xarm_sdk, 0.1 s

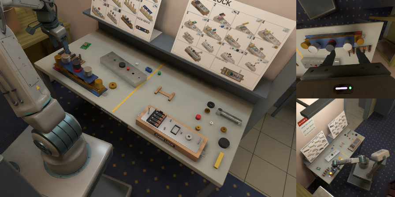R 455 276 168, 15 -3 -99, 23 97 0, 67. Base. Camera -171 -319 745, 65 15 -75, 34 -94 11
arm.set_servo_cartesian([455.1, 276.2, 168.4, 180.0, 8.7, 166.6])
arm.set_gripper_position(520)
base.move(0.0, 0.0, 0.0)

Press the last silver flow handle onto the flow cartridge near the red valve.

arm.set_servo_cartesian([418.2, 262.7, 204.7, 179.9, 3.9, 166.6])
arm.set_gripper_position(551)
